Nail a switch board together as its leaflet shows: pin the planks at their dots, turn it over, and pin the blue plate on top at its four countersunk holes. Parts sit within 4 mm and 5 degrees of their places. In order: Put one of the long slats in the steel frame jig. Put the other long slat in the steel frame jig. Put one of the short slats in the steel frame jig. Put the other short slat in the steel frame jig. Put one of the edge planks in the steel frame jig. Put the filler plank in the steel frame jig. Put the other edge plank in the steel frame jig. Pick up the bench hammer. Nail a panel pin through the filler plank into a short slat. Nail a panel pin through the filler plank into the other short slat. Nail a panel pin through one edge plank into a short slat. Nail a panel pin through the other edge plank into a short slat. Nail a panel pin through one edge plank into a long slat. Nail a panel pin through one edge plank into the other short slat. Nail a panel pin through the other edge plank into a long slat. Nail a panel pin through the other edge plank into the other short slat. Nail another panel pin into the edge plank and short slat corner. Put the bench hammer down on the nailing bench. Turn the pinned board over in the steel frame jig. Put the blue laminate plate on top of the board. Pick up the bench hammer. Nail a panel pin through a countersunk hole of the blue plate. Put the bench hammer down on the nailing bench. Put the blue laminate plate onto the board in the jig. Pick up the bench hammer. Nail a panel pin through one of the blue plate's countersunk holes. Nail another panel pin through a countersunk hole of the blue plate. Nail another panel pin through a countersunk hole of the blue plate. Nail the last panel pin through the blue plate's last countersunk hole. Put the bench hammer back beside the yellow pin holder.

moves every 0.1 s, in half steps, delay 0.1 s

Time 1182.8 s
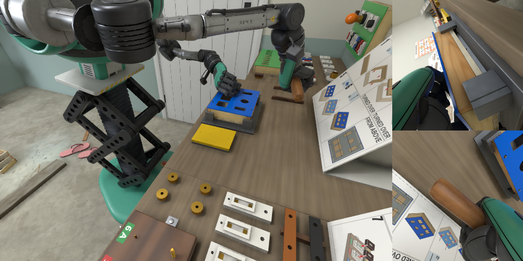C539 R580560369591541492463588529000t515564595i520541564m505541563r491537561l481532560e466518344 L537583407585533458545499590005t518467606i518438607m507457574r490460566l478461559e462572517

R504496502 Li500500501
R500498500504500502500
R500498500
Lt505501501
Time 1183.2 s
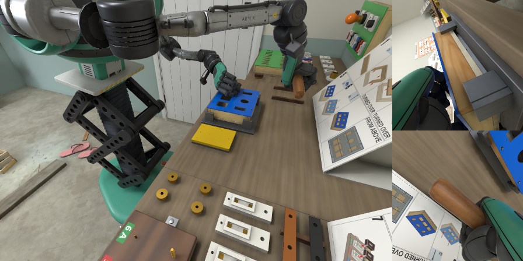C539 R581559370591541490464588531000t515564595i520541564m506541562r491537561l481532560e468517347 L537583407585533458545499590005t517468606i518438608m507457574r490460566l478461559e462572518

R497498501505500502500 L501506503
R480502500511506505500 L501484503
R461504498518512510500 L503458512500500504500e512492507
R441508494526516516500 L509436539503500508500t502500500e524468535
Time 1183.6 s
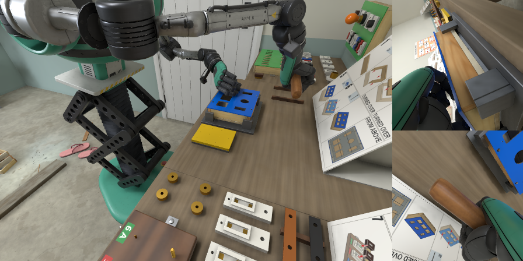C539 R579560370590543488463587534000t515564595i520541564m506541562r491537561l481532560e467517347 L537581407584534458545499589006t521468607i518438608m507457574r490460566l478461559e462572518

R428508495531518518500 L515432570507502514500t497499499e532438562
R422508494533522519500 L519440591509502519500t496499499e530416576
R422510494533522519500 L520448598510502522500e519408576
R422512494533522519500 L520458594511502520500t498500500e508418562
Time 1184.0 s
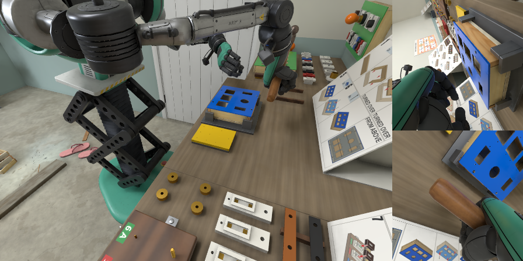C539 R565562368582555485460575553000t515564595i520541564m506541562r491537561l481532560e461519335 L540569422580545459545500589005t519468606i518438608m507457574r490460566l478461559e468562528

R424512495533522519500 L518460584510504517500e499438543
R422512494533522519500 L515470565509502515500
R423510492531522518500 L510478548506502511500
R423512492531522518500e448512455 L506488527
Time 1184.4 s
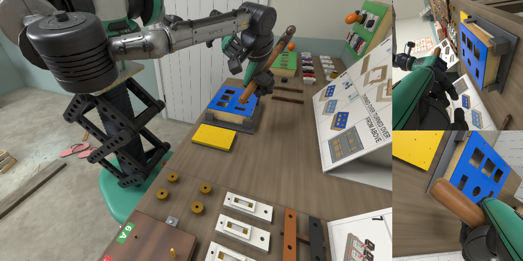C539 R549566367572567485462557572000t515564595i520541564m506541562r491537561l481532560e452523325 L543563437573556461547499588005t518468606i518438608m507457574r490460566l478461559e468549538

R423512492531522518500
R423510492533522519500
R423510492534522517500
R424510493532522516500
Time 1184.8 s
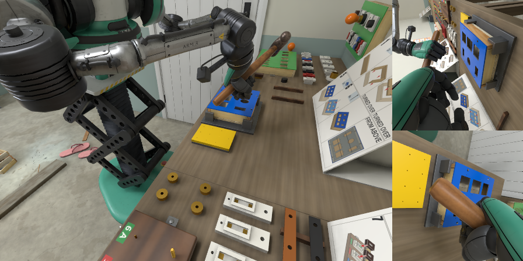C539 R533569366561579489468537587000t515564595i520541564m506541562r491536561l481532560e441525317 L544562439572557461548500588005t518468606i518438608m507457574r490460566l478461559e467548538

R424512493530522517500
R423512492530522517500
R423512492530522515500
R423510491530522515500
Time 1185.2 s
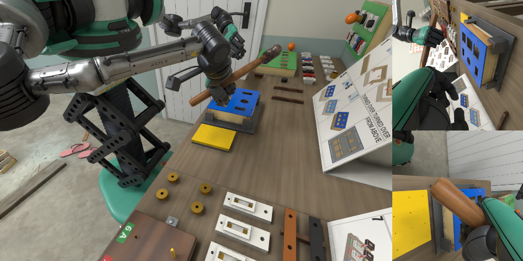C539 R517572364549587496479516597000t515564595i520541564m506541562r491536561l481532560e428529310 L544562439572557461548500588005t518468606i518438608m507457574r490460566l478461559e467548538

R425510491530522515500e423496477
R425510491530522515500
R423512491529522515500
R423512491529522515500
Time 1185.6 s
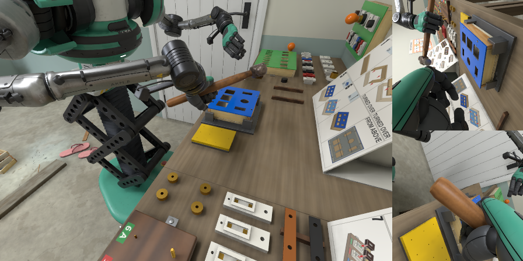C539 R502575363538592508494494600000t515564595i520541564m506541562r491536561l481532560e413529306 L544562439572557461548500588005t518468606i518438608m507457574r490460566l478461559e468548538

R423512491528522516500
R423514491528522516500
R423512491527520514500
R423512491527520514500
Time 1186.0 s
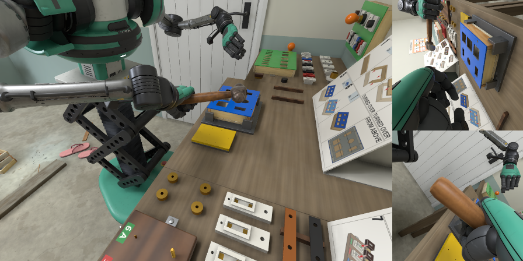C539 R486579361528594521512475596000t515564595i520541564m506540562r491536561l481532560e396526304 L544562439572557461548500588005t518468606i518438608m507457574r490460566l478461559e468548538

R425514491527522514500
R427530492525522513500
R434550491521518511500
R452576494514512508500i501501500m500500502r499502498
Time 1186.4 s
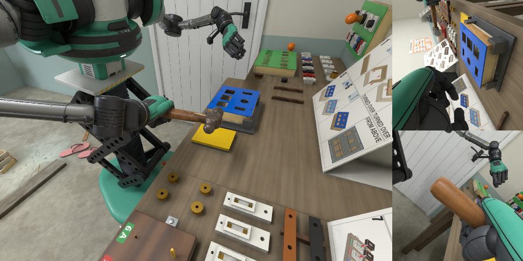C539 R471584360522591535530460587000t515564595i520541564m506540562r491536561l481532559e382520306 L544562439572557461548500588005t518468606i518438608m507457574r490460566l478461559e468548538

R477596497505506502500i501502500m500499502r498503497
R493598501i502503499m500498501
R498586499m500496501r498502496
R498562499i501501499r498502494
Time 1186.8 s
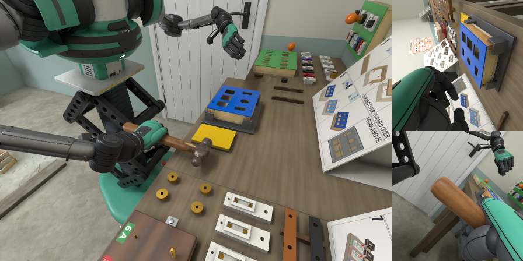C539 R466603360520590539535456583000t515564595i521543563m505541563r490537562l481532560e382524306 L544562439572558461548499588005t518468606i518438608m507457574r490460566l478461559e468548538

R498542499i500499499m500495500r498501493
R497518501
R497508501
hold
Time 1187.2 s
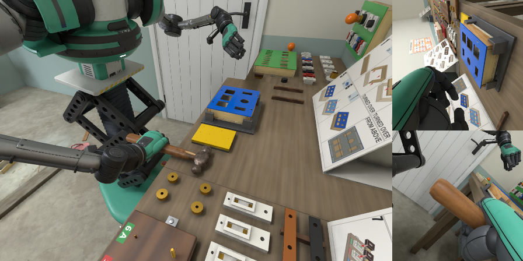C539 R466610360522590538534456583000t515564596i521542564m505541563r489536561l480532559e385529307 L544562439572557461548499588005t518468606i518438608m507457574r490460566l478461559e468548538

hold
hold
R508502497
R517502492e514502497
R517502492
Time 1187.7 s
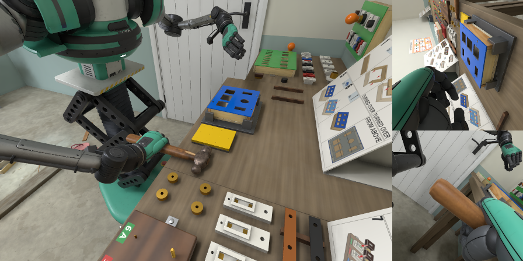C539 R467611360522590538534457584000t515564596i521542564m505541563r489536561l480532559e385530307 L544562439572557461548499588005t518468606i518438608m507457574r490460566l478461559e468548538

R511500496501500503500
R503500499
hold
hold
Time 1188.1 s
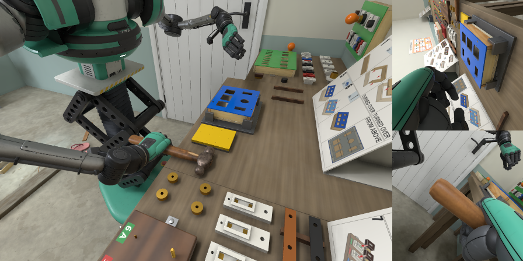C539 R469611359523590538534456584000t515564596i521542564m505541563r489536561l480532559e387530306 L544562439572557461548499588005t518468606i518438608m507457574r490460566l478461559e468548538

Rt501487513i500498503m500501509r500500508l501502508
Rt501470521i501499505m501501510
Rt501470520i501500506r500501508l502502508
Rt503466514i501500507m501502509r500502509l501503508
Rt504467508i500498504m500501507r500501507l500503508
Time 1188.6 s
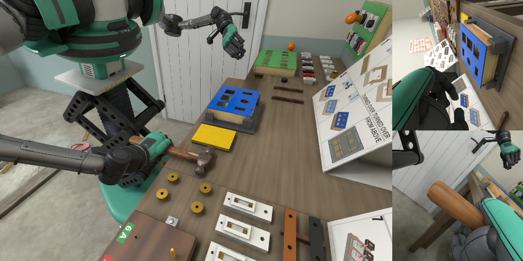C539 R469611359522590538534457584000t516536616i522541569m506541572r489537569l480533568e387530306 L544562439572557461548499588005t518468606i518438608m507457574r490460566l478461559e468548538

R500504500496500500500t498472506i499497502m500500506r500500506l500502507
Rt496481503i499496501m500498504r501498504l500501505
Rt496489501m500497503r501498504l500500504
Rt499493500i499497502m500497503r501498504l501500504
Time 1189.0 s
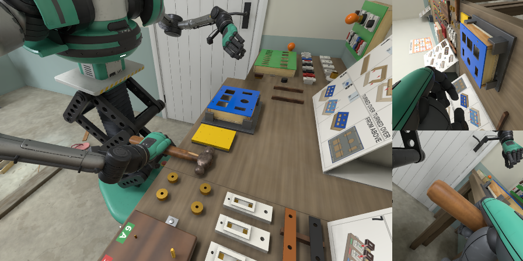C539 R469611358522591536534459584020t515504623i521537573m506541580r490537578l479535577e387530306 L544562439572557461548499588005t518468606i518438608m507457574r490460566l478461559e468548538

Rt500496501i499498503m500498504r500499504l501500504
Rt500499501i499498503m500499504r500499504l501501504
Ri500498504m500499505r500499505l500501504
Ri500498504m500499505r500499504l500501504
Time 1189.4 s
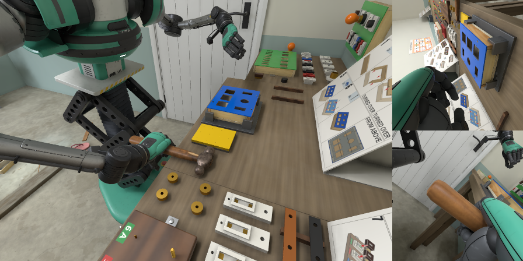C539 R469611358522591536534459584022t514499624i520535577m506538585r490535583l479535582e387530306 L544562439572557461548499588005t518468606i518438608m507457574r490460566l478461559e468548538

Rt501505500i501517535m498535537r497536535l495529525
Rt501510500i501547546m498543537r497546536l494547525
Ri501546537
Rt500508500
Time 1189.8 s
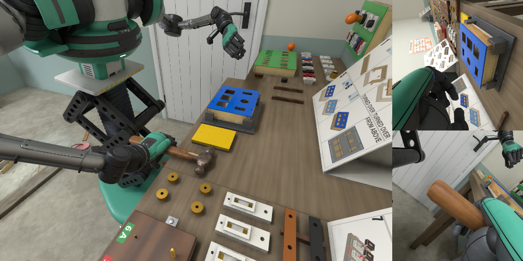C539 R469611358522591536534459584045t515506624i521563621m504572623r487571620l474571609e387530306 L544562439572557461548499588005t518468606i518438608m507457574r490460566l478461559e468548538

Rt500497501i499506502m500503501
Rt500506501i499494500m500497500
Rt500500499i500501500m500500501
Rt500501499m500501500
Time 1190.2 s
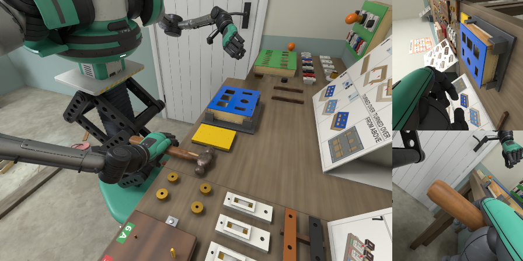C539 R469611358522591536534459584051t515511625i521576626m504578625r487580622l472582609e387530306 L544562439572557461548499588005t518468606i518438608m507457574r490460566l478461559e468548538

R496492498498502504500t500500499i500504500
R493474490493504510500t500502500m500501500
R489456484486506516500
R488444482479506519500
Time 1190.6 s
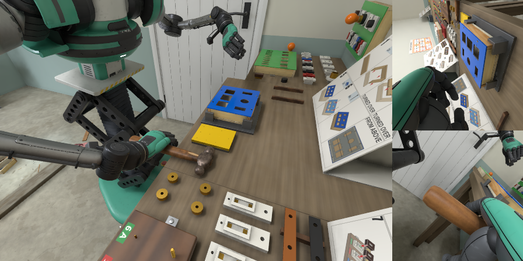C539 R468608357518593532537463585052t515512624i521580626m504580625r487580622l472582609e386528306 L544562439572557461548499588005t518468606i518438608m507457574r490460566l478461559e468548538

R488444484474504519500
R493448486470502518500
R496456489472500514500
R499464493475500511500
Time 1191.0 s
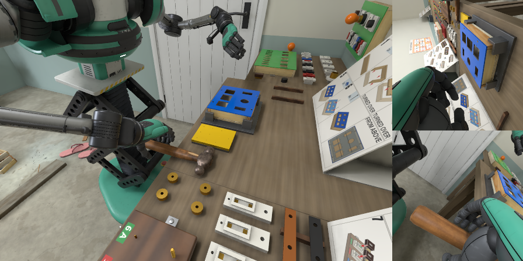C539 R465598353507599514543484589052t515513624i521580626m504580626r487580622l472582609e381520306 L544562439572557461548499588005t518468606i518438608m507457574r490460566l478461559e468548538

R500476496483500508500
R499488497
R500496500497500501500
hold
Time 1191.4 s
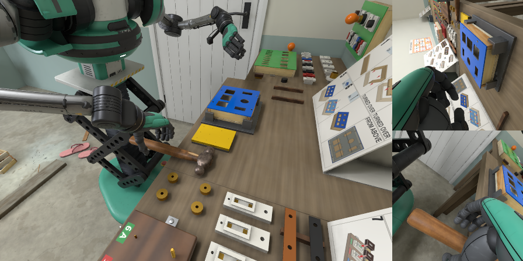C539 R465594352503600504544495590052t515513624i521580626m504580626r487580622l472582609e381519306 L544562439572557461548499588005t518468606i518438608m507457574r490460566l478461559e468548538

hold
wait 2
R497498501
hold
R497498501
